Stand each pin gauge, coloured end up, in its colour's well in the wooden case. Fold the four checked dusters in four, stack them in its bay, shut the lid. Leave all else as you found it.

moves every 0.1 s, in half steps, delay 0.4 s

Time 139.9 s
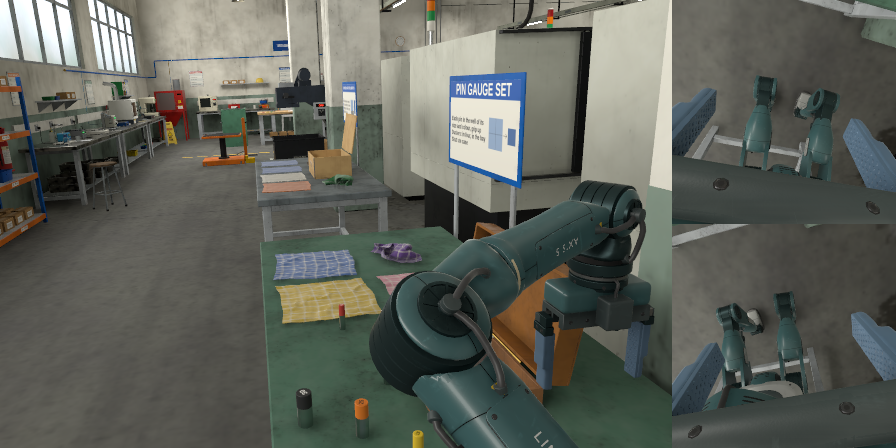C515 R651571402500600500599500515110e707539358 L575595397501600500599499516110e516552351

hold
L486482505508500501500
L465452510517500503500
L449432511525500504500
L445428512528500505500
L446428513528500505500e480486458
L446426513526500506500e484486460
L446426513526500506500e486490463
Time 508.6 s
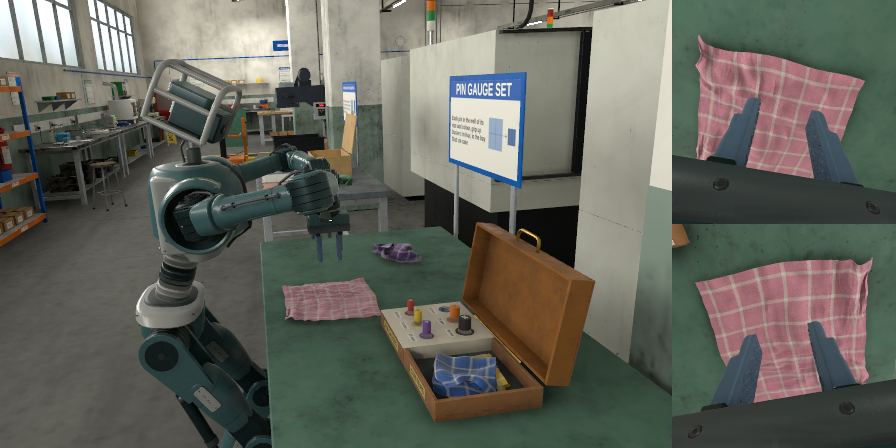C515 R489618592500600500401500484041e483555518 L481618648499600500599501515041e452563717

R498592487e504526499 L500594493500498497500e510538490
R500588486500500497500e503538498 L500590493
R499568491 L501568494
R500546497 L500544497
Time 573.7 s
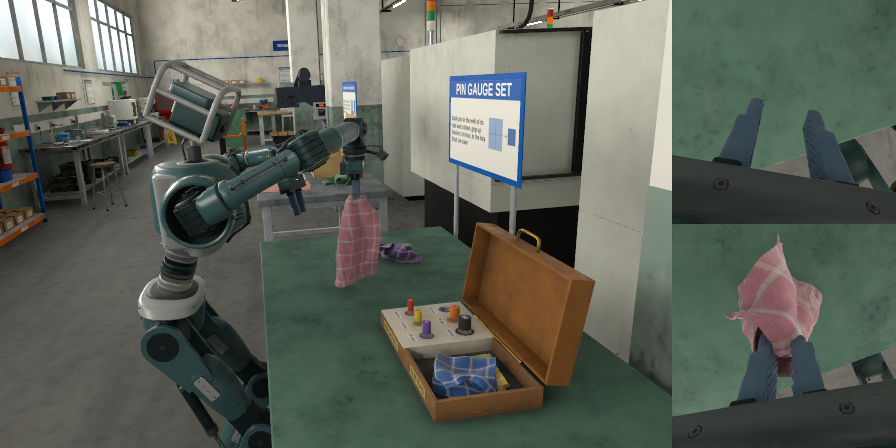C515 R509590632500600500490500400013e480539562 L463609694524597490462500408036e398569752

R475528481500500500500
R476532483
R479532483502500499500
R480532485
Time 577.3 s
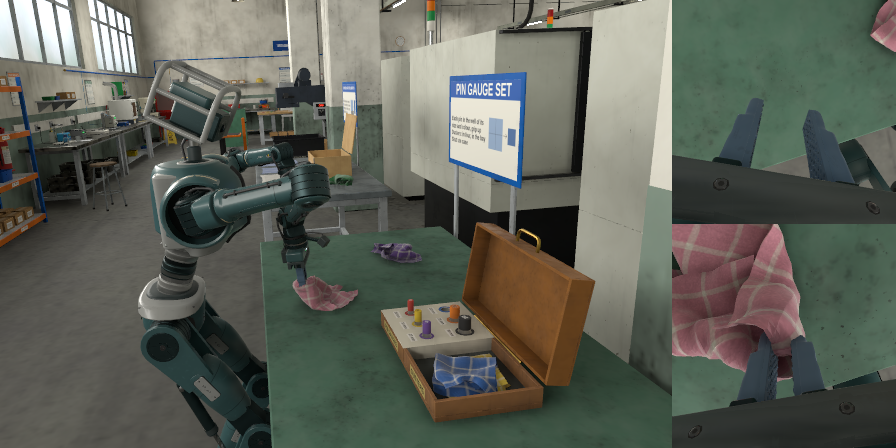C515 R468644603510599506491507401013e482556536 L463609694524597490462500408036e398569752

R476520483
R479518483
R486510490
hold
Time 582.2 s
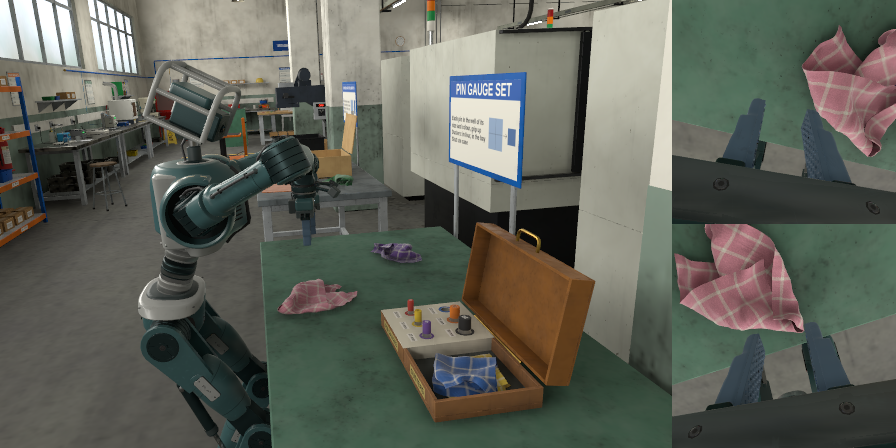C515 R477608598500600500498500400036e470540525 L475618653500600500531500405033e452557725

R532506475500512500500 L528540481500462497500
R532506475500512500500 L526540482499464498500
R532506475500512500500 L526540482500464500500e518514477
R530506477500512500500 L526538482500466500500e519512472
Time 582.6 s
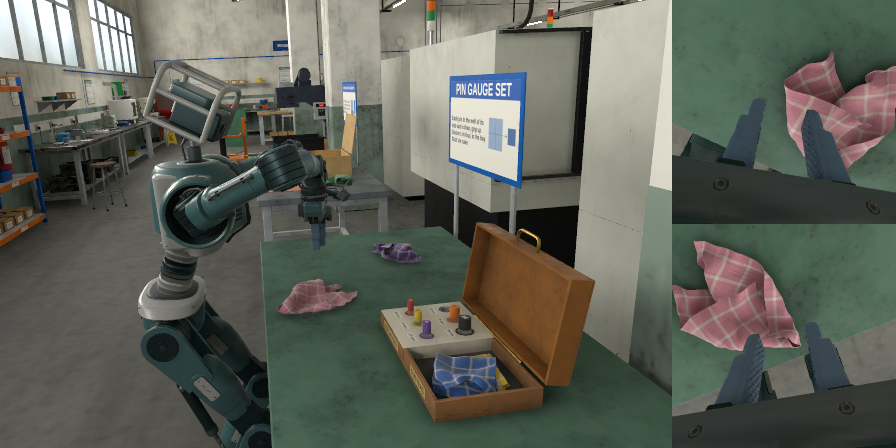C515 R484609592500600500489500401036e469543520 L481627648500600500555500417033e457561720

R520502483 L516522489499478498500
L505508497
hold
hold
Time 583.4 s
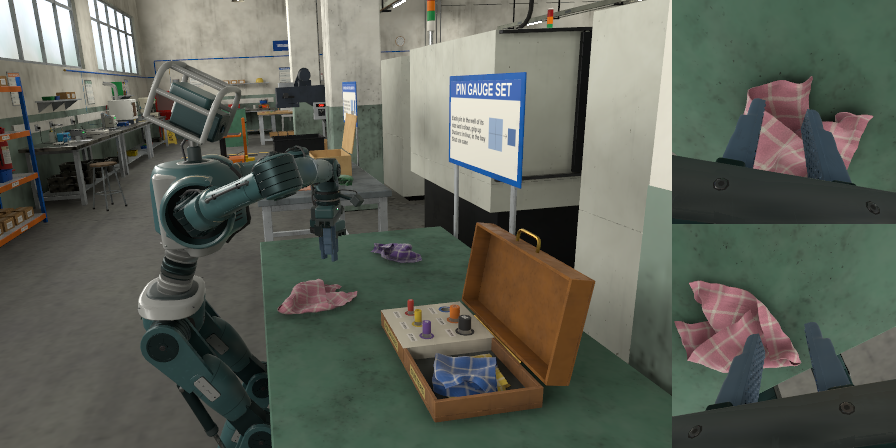C515 R490610587500600500481500402036e467545516 L486635644500600500575499434033e461565714

hold
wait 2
L510526490501484502500
L518554480501470502500
L520568473500464500500
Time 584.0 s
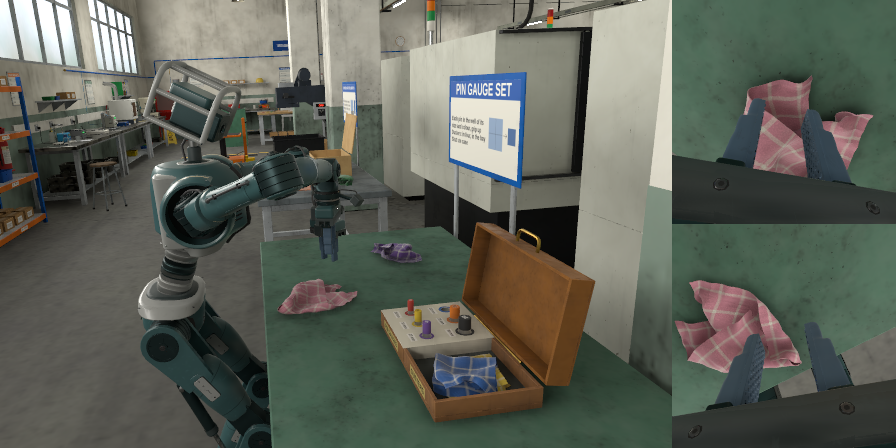C515 R490610587500600500481500402036e467545516 L486635644501600500575499434033e461565714

L520564476500468500500
L512554486500480500500
L505548497
L502544499499498498500
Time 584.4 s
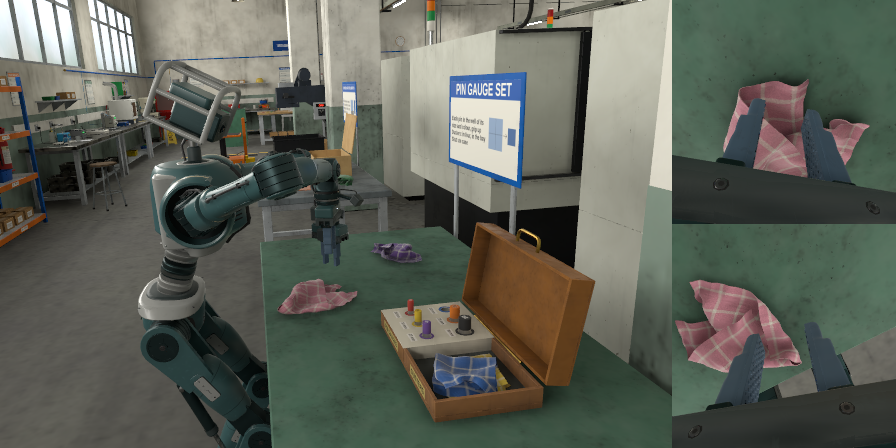C515 R490610587500600500481500402036e467545516 L489643642499600500583501445033e464570709

L500540500
L500524500
hold
L500500500
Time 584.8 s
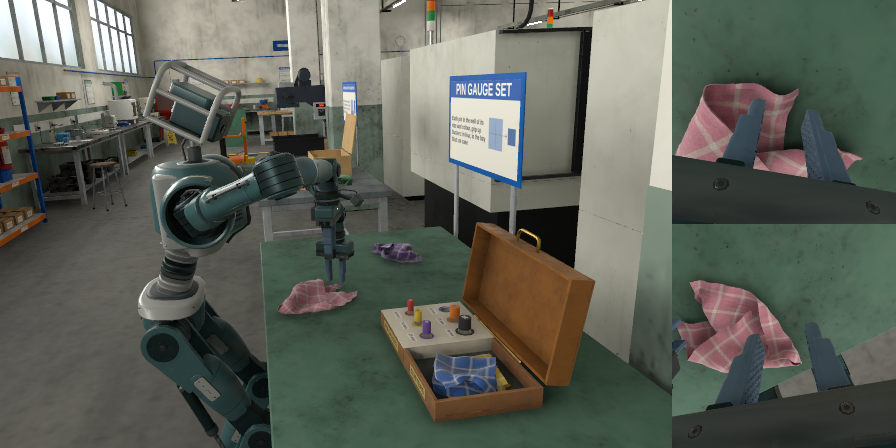C515 R490610587500600500481500402036e467545516 L491654639499600500590501456033e466576706

hold
hold
L500502500
L500506500
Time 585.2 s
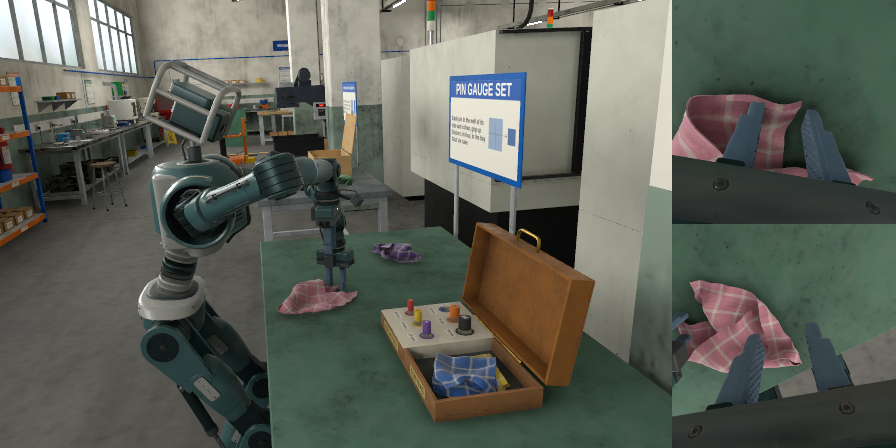C515 R490610587500600500481500402036e467545516 L491658639500600500590500456033e466578705

L500508500
L500506500
hold
R500500500 L500508500
L500506500
hold
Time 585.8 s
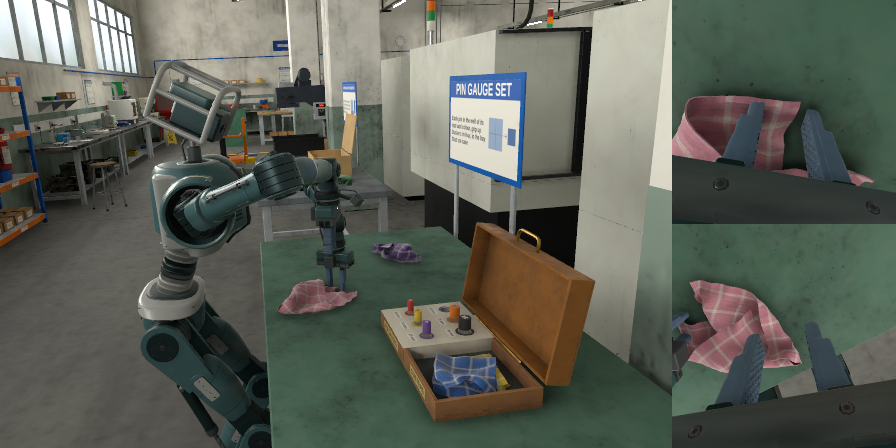C515 R490610587500600500481500402036e467545516 L491659639500600500590500456033e466578705

hold
L500506500502500499467
hold
hold
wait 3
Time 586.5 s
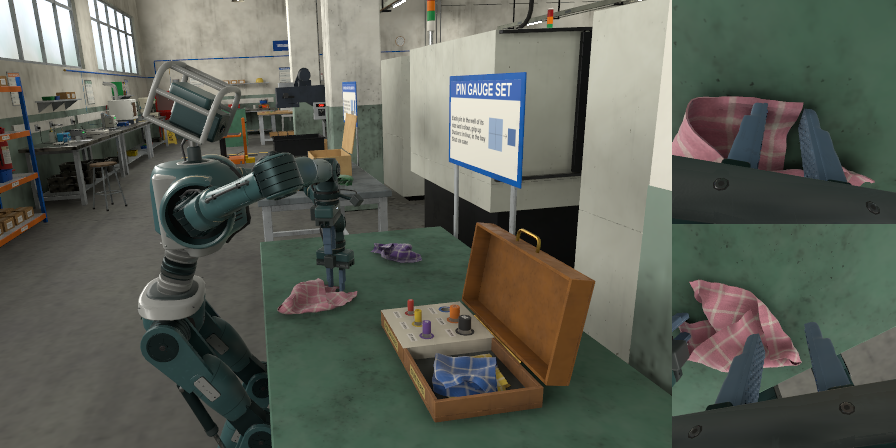C515 R490610587500600500481500402036e467545516 L491659639500600501590501456020e466578705

L498504501
hold
hold
hold
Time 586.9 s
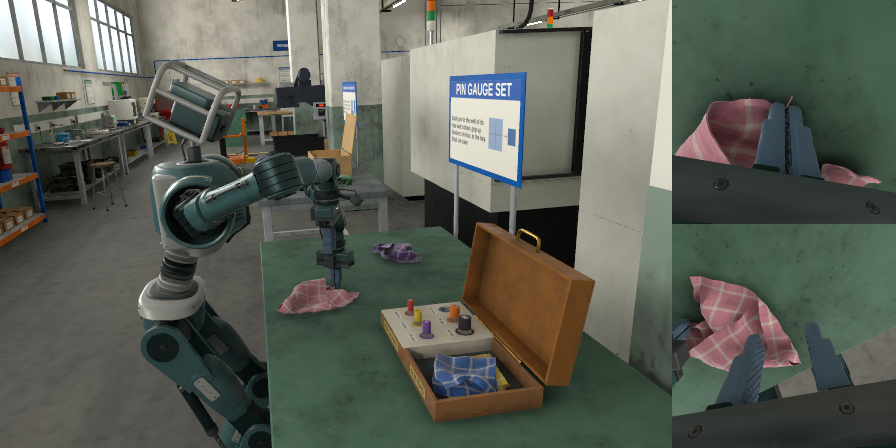C515 R490610587500600500481500402036e467545516 L491659639500600501590500456002e466578705

R504502502500502500500 L501500502
R505502504 L502494503498500501500
R506504505500502500500 L502488503
R506504508500504500500e504492509 L502486506
R508512519500506500500 L504486517500494500500
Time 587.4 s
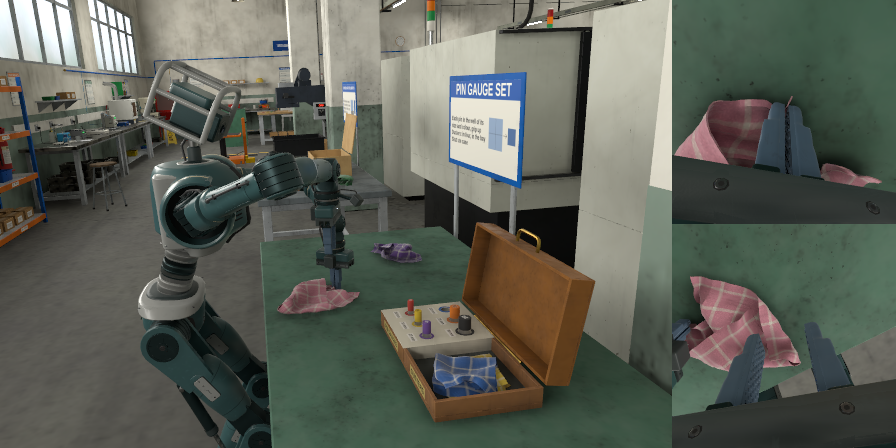C515 R490610587500600500481500402036e467545517 L491659639500600501590500456002e466578705

R512518528500510500500 L509488528500486500500
R515522536500510500500 L511488534500482500500
R515522536500510500500 L511488534500482500500
R515522536502510499500 L510486532500482500500
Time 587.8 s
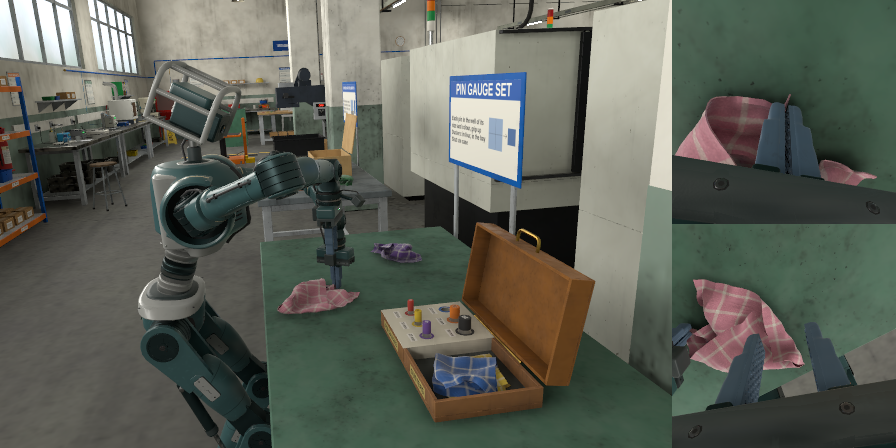C515 R491611588500600500478500402036e469544519 L491657640500600500590500456002e465577707

R515524536502512499500 L511486534500482500500
R515522536500512500500 L513486532500482500500
R515522536500510500500 L511488534500482500500
R514524534500510500500 L508492536500482500500
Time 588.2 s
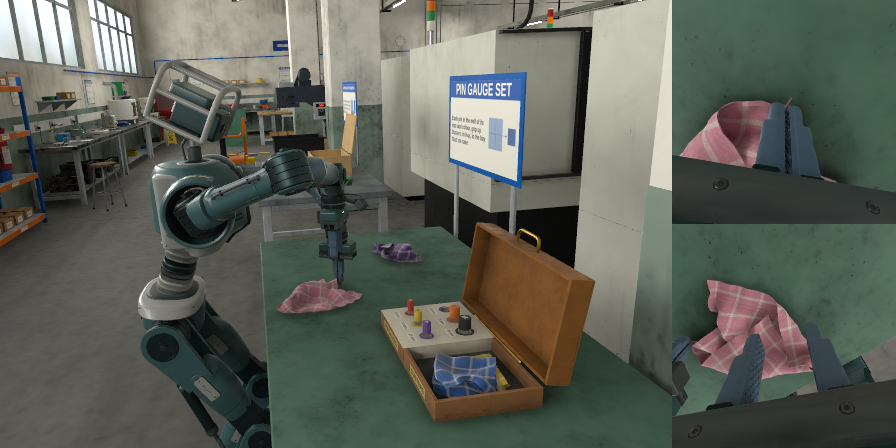C515 R495616596500600500471500404036e474545526 L494654647500600500595500468002e463575712

R513526532500512500500 L506496537500482500500
R513526532502512499500 L506498540500482500500
R512526531502512499500e514506537 L506498540500482500500
R510526532500512500500 L506496540502482499500
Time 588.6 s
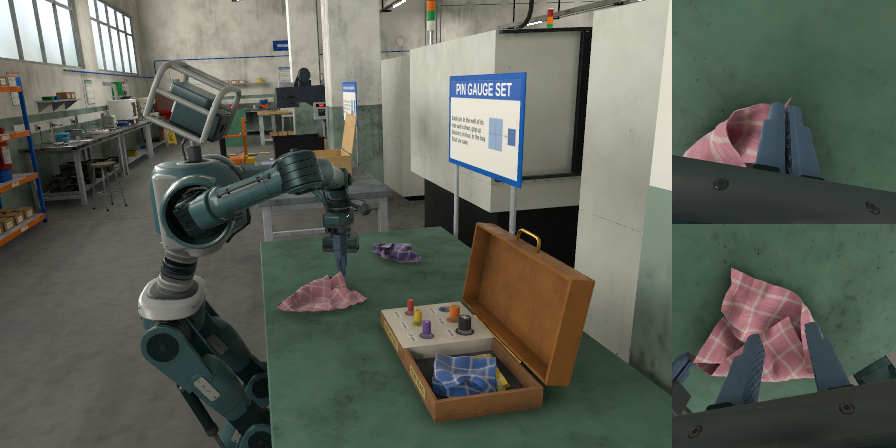C515 R498620603500600500463500407036e479547534 L496651654500600500598500481002e460574717

R511526534500512500500 L504496541502482499500
R513526532500512500500 L503498539500482500500
R513524530502510499500 L504498537500484500500
R508516519502506499500 L504498524500490500500
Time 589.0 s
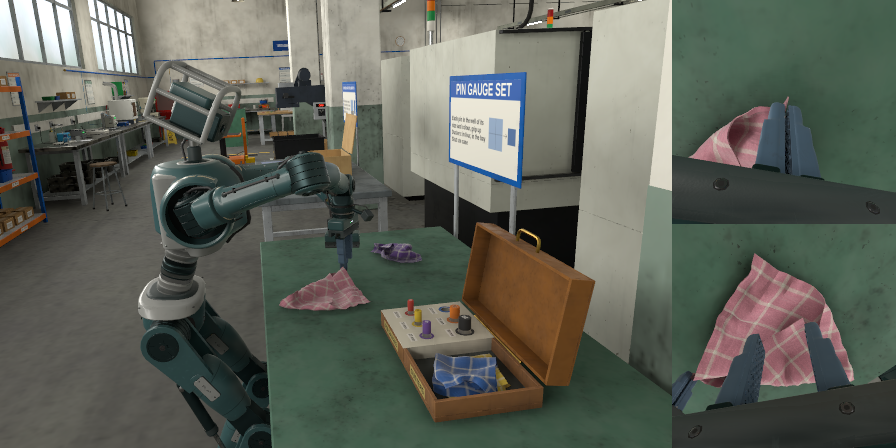C515 R501626610500600500455500411036e482549542 L498651662500600499600500494002e456574722

R502506506
hold
hold
hold
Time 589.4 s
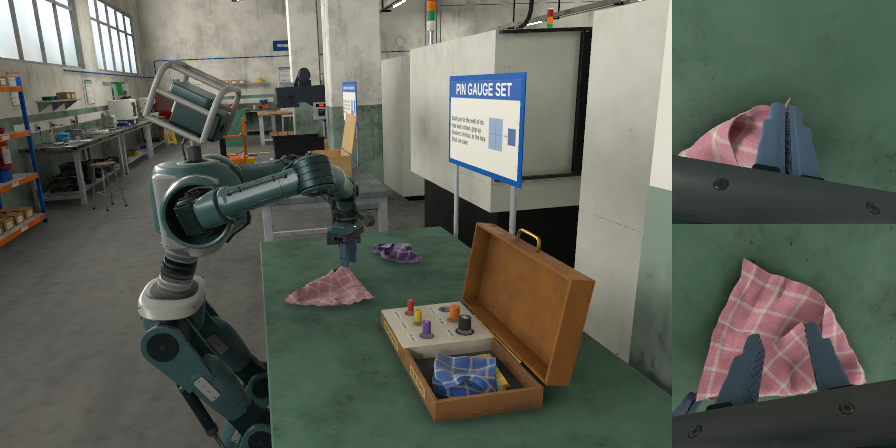C515 R503631616500600500448500414036e484552548 L499650670500600500600500506002e453573726

hold
R510512503500514500500
R516522506501528502500
R519528506500534503500
R521528505498534501500
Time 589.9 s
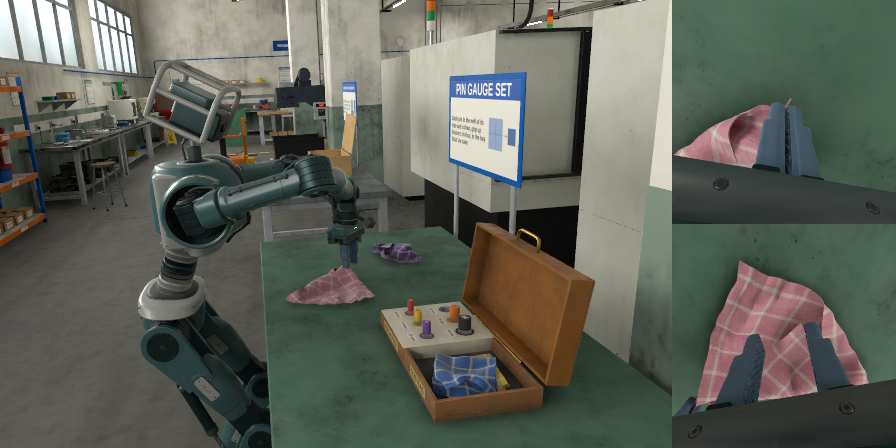C515 R503632616501600500448501415036e484552548 L499650670500600500600500506002e453573726

R520528508500534500500
R520528508500534500500
R520528508500534500500
R521528505500534500500
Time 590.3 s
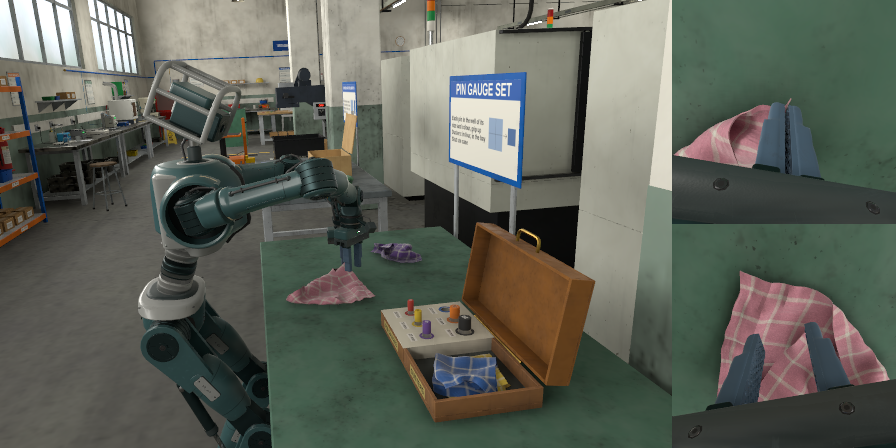C515 R507636617500600500433500426036e485555551 L499650670500600500600500506002e453573726

R521528505500534500500
R520528508500532500500e502508520
R520528508500532500500e503512522
R519526506500532500500
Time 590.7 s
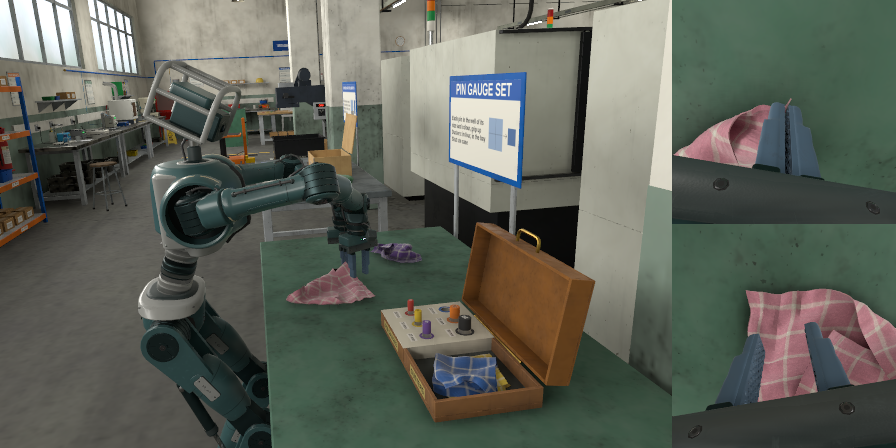C515 R511642619500600500416500445036e487558555 L499650670500600500600500506002e453573726

R511534502500520500500
R504540502
R501544502
R500540500
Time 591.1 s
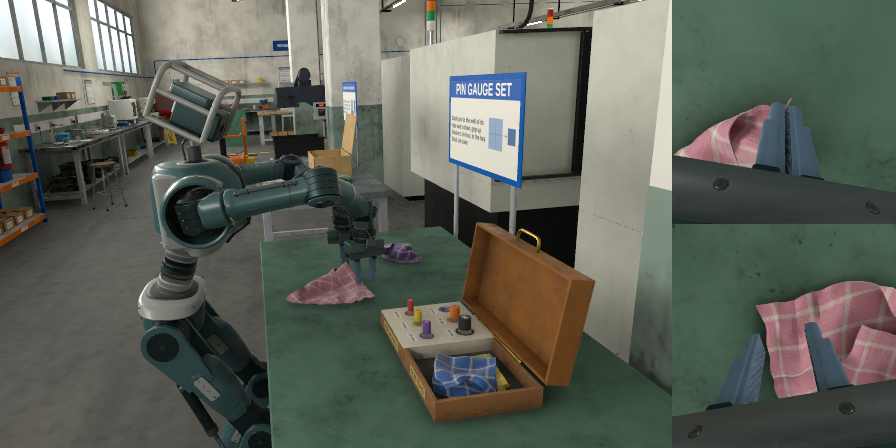C515 R515648620499600500406499467036e487562559 L499650670500600500600500506002e453573726

R500526500
hold
hold
hold
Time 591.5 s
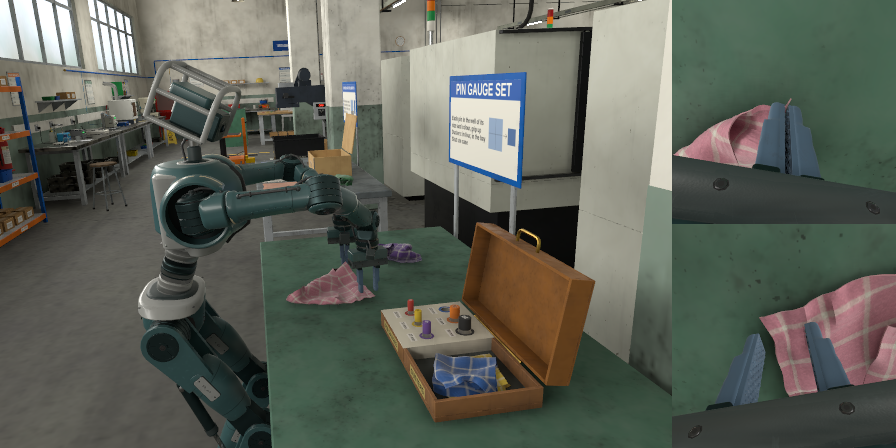C515 R516657620499600500404499473036e488567561 L499650670500600500600500506002e453573726

hold
R500504500
R500506500
R500508500
R500506500
R499506498
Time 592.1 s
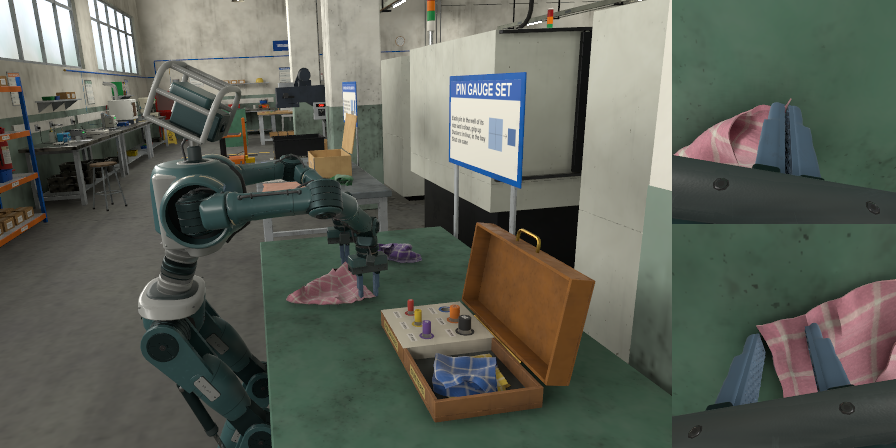C515 R516659620500600500404499472036e488568561 L499650670500600500600500506002e453573726

R499508498
hold
hold
hold
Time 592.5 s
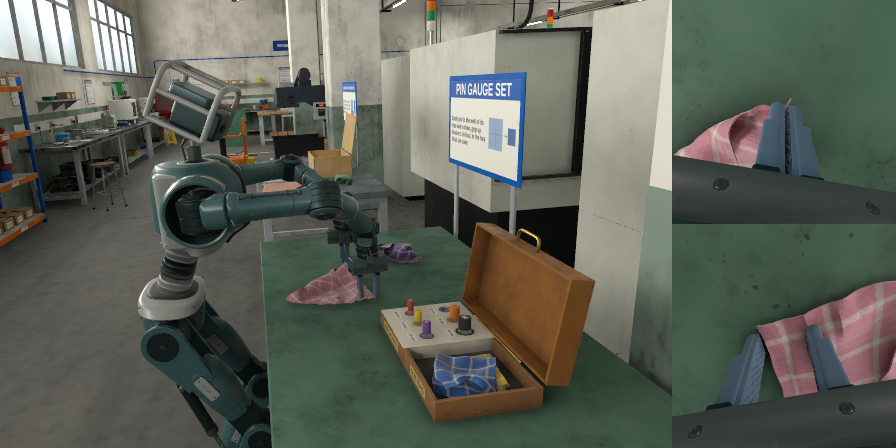C515 R516659620499600500404499472036e488568561 L499650670500600500600500506002e453573726

R499508498500500500490
R499506498500500500490
R500506500500500500490
R500508500502500499490
R500506500502500499490
R502506499500500500491
R502508499500500500492
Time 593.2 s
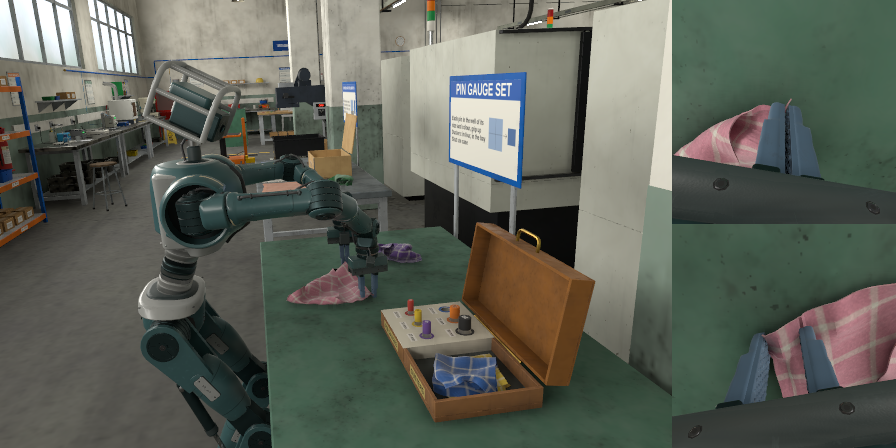C515 R516659620499600500404499473025e488569561 L499650670500600500600500506002e453573726

hold
R499506498500500500495
hold
hold
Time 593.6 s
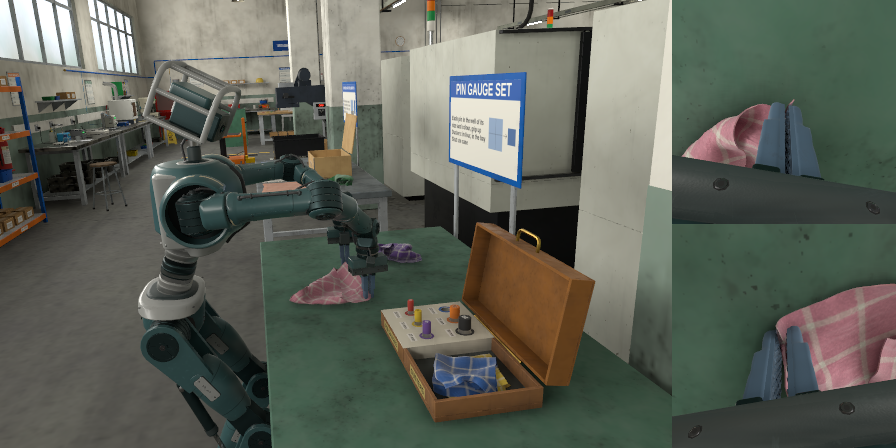C515 R516659620499600500404499473006e488569561 L499650670500600500600500506002e453573726

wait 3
R499494498 L500496500
R498478497500502497500 L503488500500498500500
R494458492 L503476498500496500500
R488444486500504500500 L501464494500494500500
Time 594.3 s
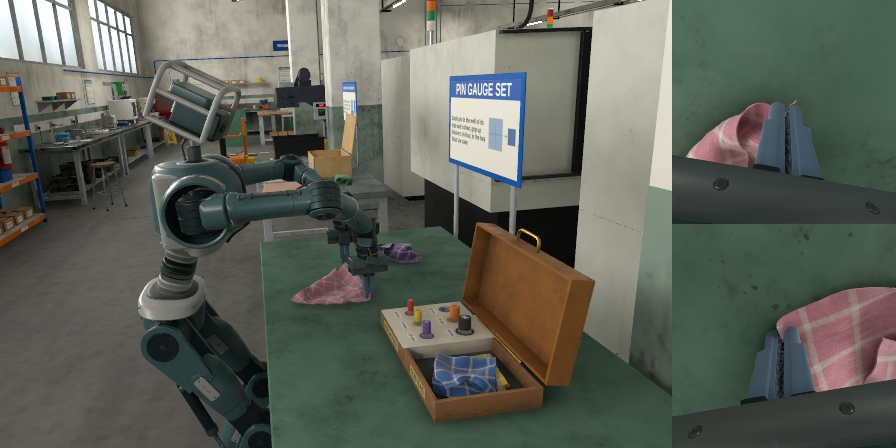C515 R516659620499600500404499473003e488569561 L499650670500600500600500506002e453573726

R485440481498504501500 L498460494500492500500
R485440481500504500500 L498458494500492500500e500472497
R483440483500504500500 L500458493500492500500e500474497
R483440483500506500500 L500456493500492500500
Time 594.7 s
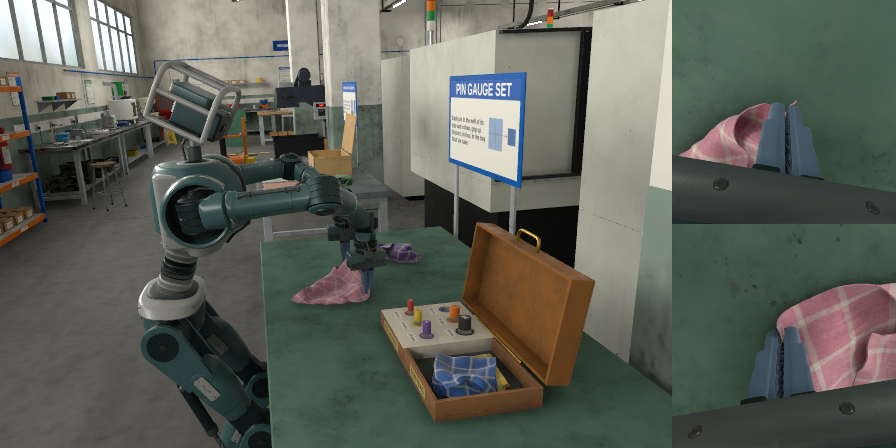C515 R514650618500600500403500475003e488563558 L499644670500600500600500509002e453571726

R487440482 L500454493
R490442485498504501500 L500448493
R492442486498504501500 L500444490
R492444486 L499442491
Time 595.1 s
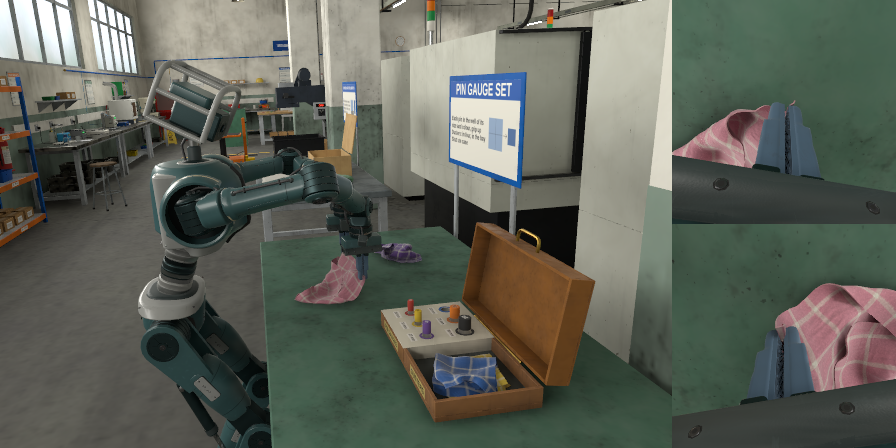C515 R511639615501600500403501478003e485554551 L499636668500600500599500514002e453566726

R492444486500504500500 L499444491
R492442486e483466483 L498444490
R492442486500504500500e482466485 L499444491
R492442486 L499444491
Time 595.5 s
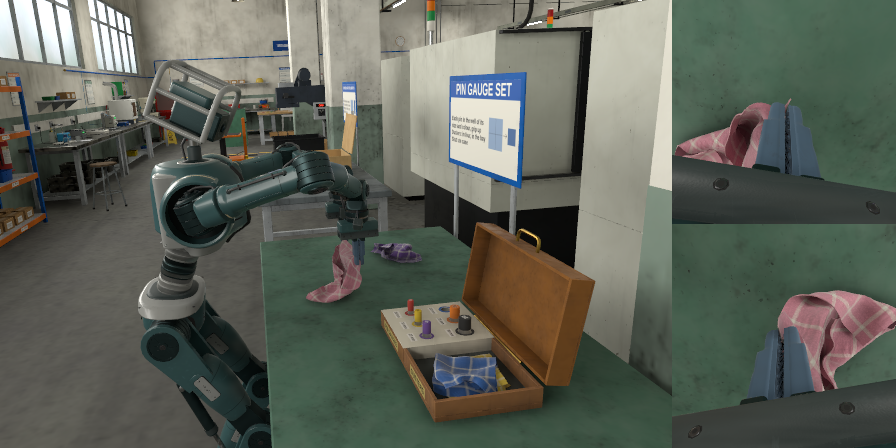C515 R510627612500600500402500480003e483548546 L499625667500600500599500515002e452562726

R494444487500504500500 L500444490
R496444488 L501444492
R509442491498502501500 L514442495
R527440496 L529440499e507470478
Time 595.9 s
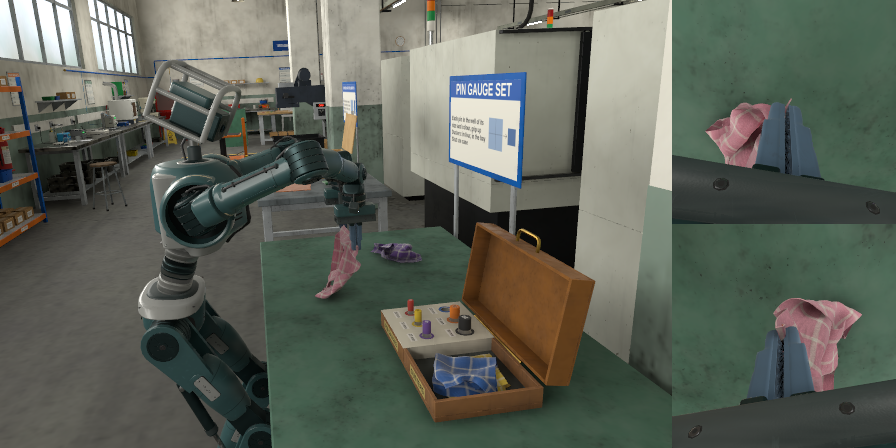C515 R508614609501600500402501482003e479541542 L499613665500600500599500515002e452556724

R535442498 L537440501e509472474
R538440498 L536440502e511472470
R536440499 L534440500500498500500
R536440499 L534440500
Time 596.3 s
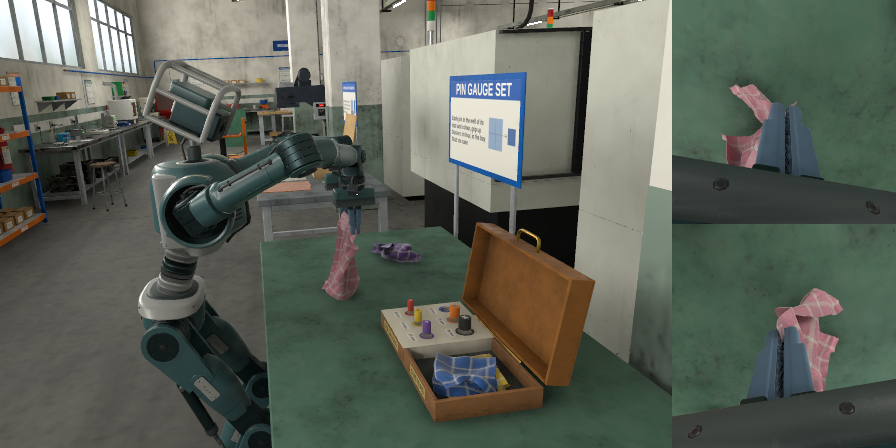C515 R511600608500600500401500484003e477537541 L503599664500600500599500515002e453551721

R536442499 L534442500
R533444499 L533444501
R520464498 L520466501
L508488501
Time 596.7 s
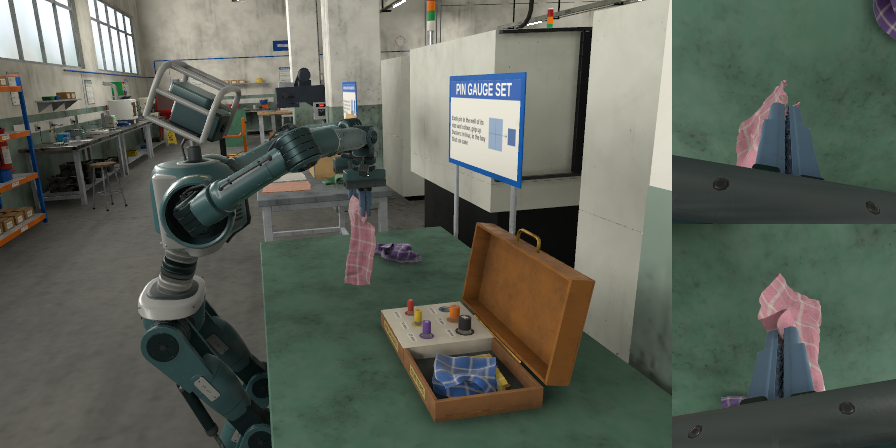C515 R517589607500600500401500484003e476535545 L509588663500600500599500516002e456546714

R502500499
hold
hold
hold
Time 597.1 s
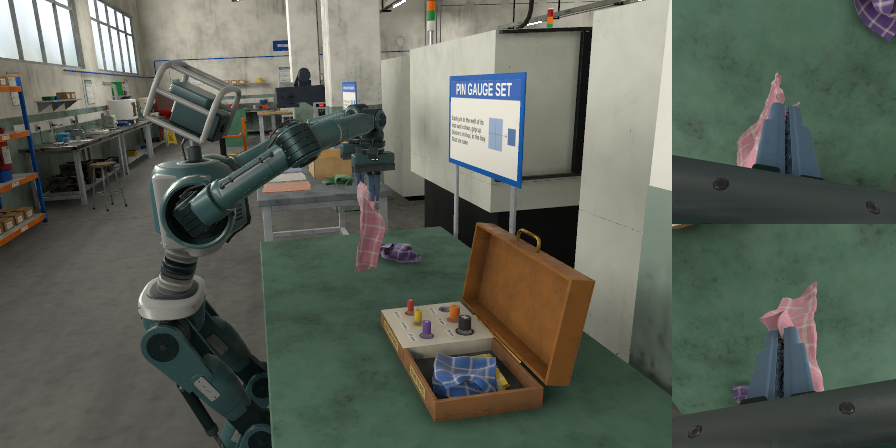C515 R522581607500600500401500484003e476534548 L514580663500600500599500516002e457543709

hold
hold
hold
hold
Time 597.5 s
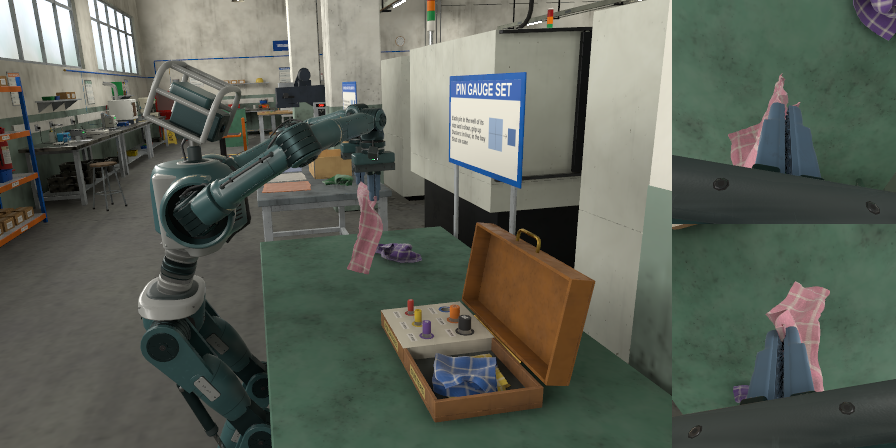C515 R522581607500600500401500484003e476534548 L514580663500600500599500516002e457543710

hold
hold
hold
hold
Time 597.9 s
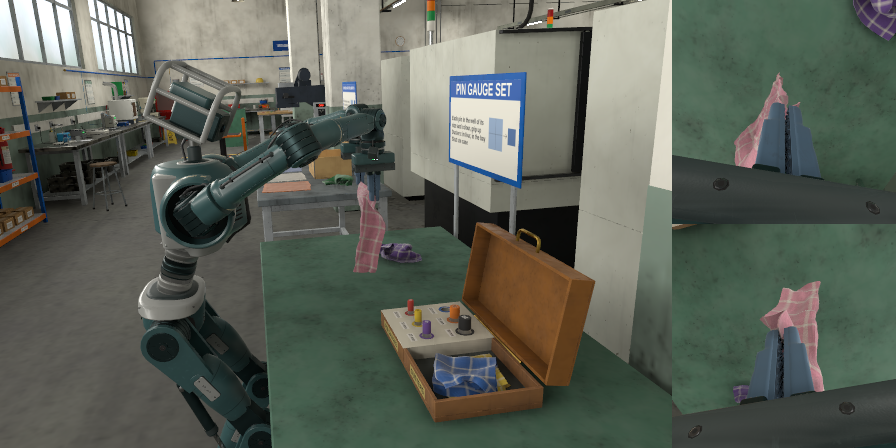C515 R522581607500600500401500484003e476534548 L514580663500600500599500516002e457543710

hold
hold
hold
hold
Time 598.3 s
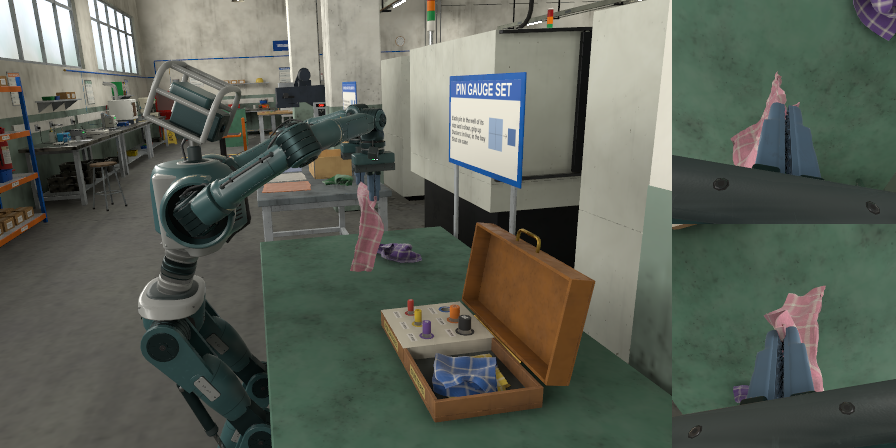C515 R522581607500600500401500484003e476534548 L514580663500600500599500516002e457543710

hold
hold
hold
hold
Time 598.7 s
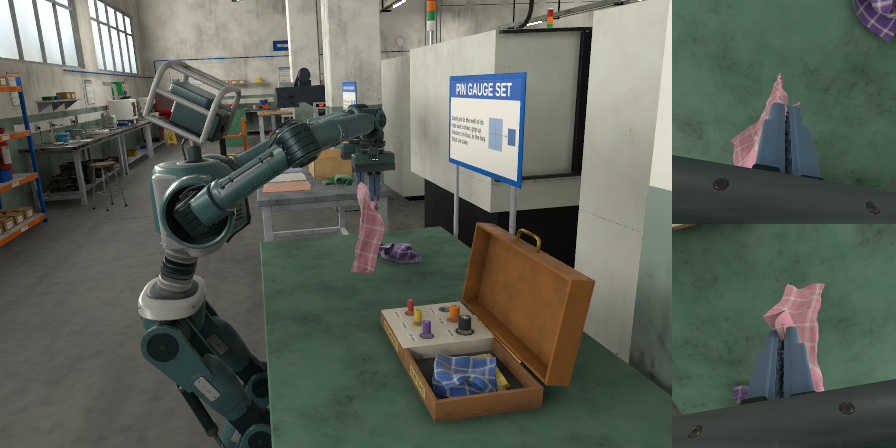C515 R522581607500600500401500484003e476534548 L514580663500600500599500516002e457543710

hold
hold
hold
hold
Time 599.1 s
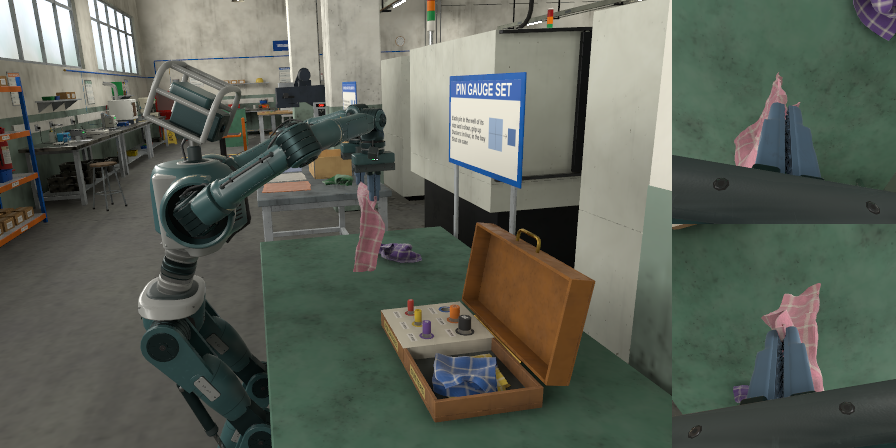C515 R522581607500600500401500484003e476534548 L514580663500600500599500516002e457543710

hold
hold
hold
hold
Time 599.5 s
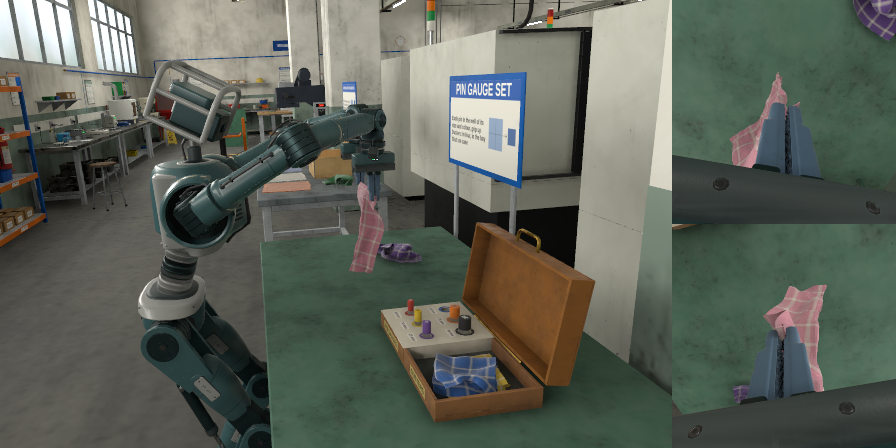C515 R522581607500600500401500484003e476534548 L514580663500600500599500516002e457543710

hold
hold
hold
hold
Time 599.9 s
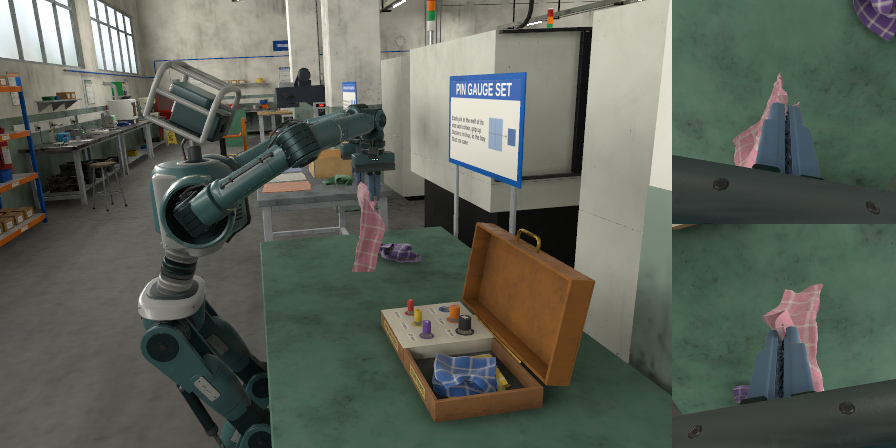C515 R522581607500600500401500484003e476534548 L514580663500600500599500516002e457543710

hold
hold
hold
hold
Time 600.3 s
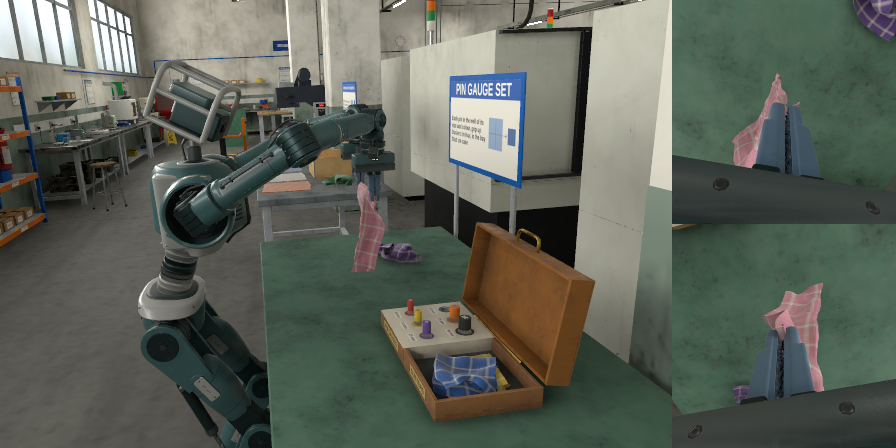C515 R522581607500600500401500484003e476534548 L514580663500600500599500516002e457543710

R514506502 L511506502
R526510506 L522512504
R533514506 L529516504
R528514505e507506520 L527516503
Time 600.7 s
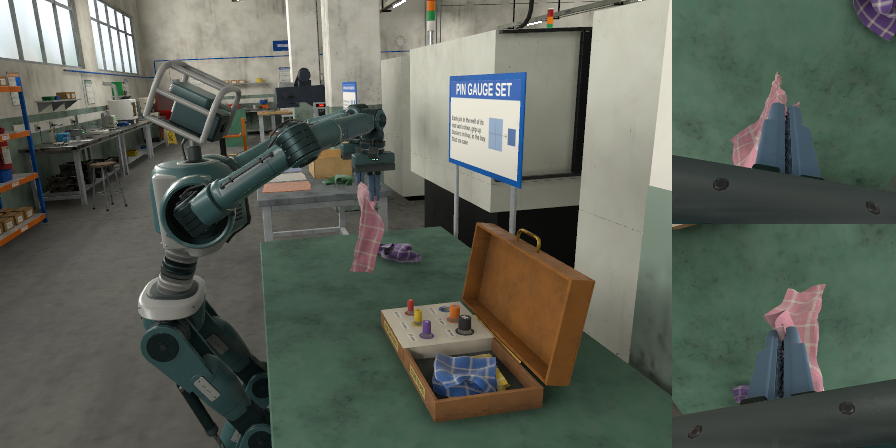C515 R522581607500600500401500484003e476534548 L514580663500600500599500516002e457543710

R508520501 L507522500
R489528498 L487528499
R479532495 L479532498
R477532494 L476532497500502500500
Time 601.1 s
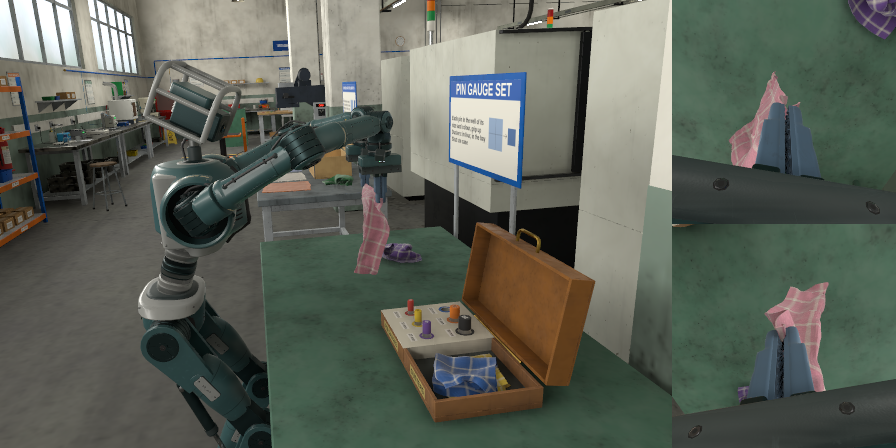C515 R528584608500600500401500484003e478536553 L519583664500600500599500516002e460544707

R472530495 L472530495
R469524495 L469524495
R468520493 L468522496
R468520493 L469522495
